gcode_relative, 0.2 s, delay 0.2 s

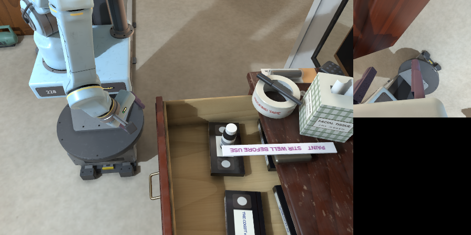R 358 211 121, -2 41 -91, 82 -52 -25, 72. Camera 800 316 790, -57 5 -82, 9 100 0

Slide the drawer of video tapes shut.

G91 G1 X18.0 Y-1.6 Z-23.3 A1.1 B1.9 C-7.9 S72.0
